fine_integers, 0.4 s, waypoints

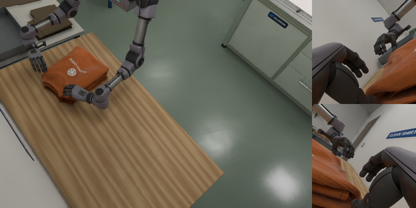R 533 -120 100, 24 66 -71, 24 67 70, 45, tips 15 17 124, 23 77 125, 5 77 125, -13 77 121, -34 77 109. L 533 125 102, 25 -66 -71, -24 66 -71, 46, tips 15 -16 125, 23 -77 125, 5 -77 125, -13 -77 122, -34 -77 110. Base. Camera 977 895 1362, -50 -24 -84, -63 76 16
53342,-12004,10005,4804,27501,11341,4534,1515,1676,12419,2323,7723,12527,500,7698,12505,-1345,7684,12139,-3445,7747,10909,53344,12528,10191,-4853,27385,-11337,4565,1518,-1645,12491,2318,-7673,12538,500,-7746,12546,-1347,-7709,12156,-3443,-7743,10963,0,0,0

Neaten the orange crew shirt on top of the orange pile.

53294,-15324,12263,4544,28200,10193,4519,1506,1691,12419,2298,7748,12514,500,7740,12517,-1363,7689,12135,-3460,7749,10906,53275,15808,12356,-4618,28133,-10125,4567,1529,-1593,12486,2289,-7669,12539,500,-7745,12510,-1332,-7649,12167,-3461,-7722,10944,5,1,0
